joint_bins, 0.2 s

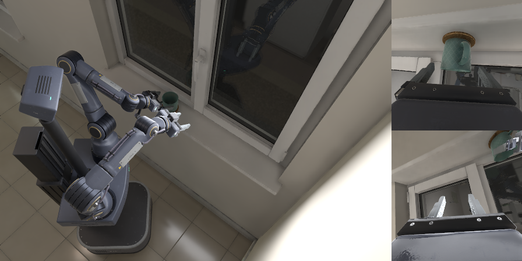R joints -28 15 22 86 -29 43 22, 465 88 1257, 59 54 -60, -59 79 13, 56. L joints -23 -18 -7 137 -87 56 96, 374 329 1088, 67 49 -55, -60 80 -1, 109. Torso joints 489. Camera 453 -619 2298, 5 53 -84, 100 -3 5

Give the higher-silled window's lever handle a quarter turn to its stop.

121 137 127 129 114 100 131 130 121 103 145 131 153 149 106 252 128
